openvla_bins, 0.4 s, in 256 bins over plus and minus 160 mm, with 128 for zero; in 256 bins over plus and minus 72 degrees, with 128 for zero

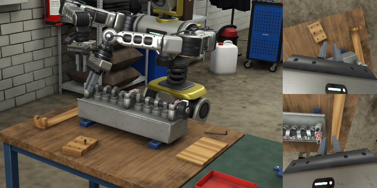R -250 -108 1954, -3 95 32, -95 -13 28, 18. L -197 -23 1738, -41 91 10, -46 -30 84, 18. Base. Camera 738, 4 -95 -31

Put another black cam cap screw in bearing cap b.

148 146 105 129 91 115 42 129 178 77 128 114 124 43 128 128 128
